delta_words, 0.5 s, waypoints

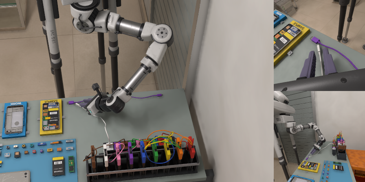R -206 1579 1233, -67 58 46, 57 1 82, 18. Base. Camera 1624, 2 77 64, 100 -3 0

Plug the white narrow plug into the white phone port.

R left 27 down 27 away 14 ccw 1 B500500500
